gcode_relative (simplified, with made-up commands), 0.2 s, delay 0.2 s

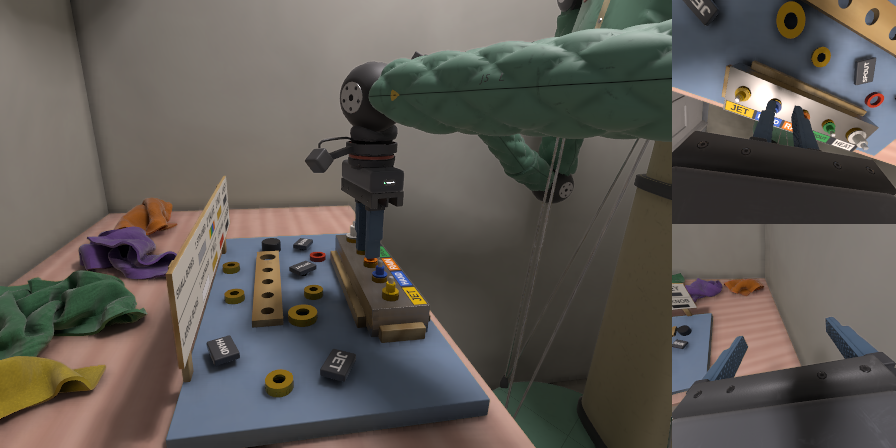R 594 -126 300, 93 -6 -37, 7 -94 34, 110. L 593 413 118, 0 0 -100, 45 -89 0, 24. Camera 577 941 322, 11 -94 -31, -99 -12 1

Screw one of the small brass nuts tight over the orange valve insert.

T1 G91 G1 X0.4 Y0.3 Z-0.2
T2 G91 G1 X28.6 Y-3.5 Z-23.4 A0.2 B0.1 C18.5 S46.5
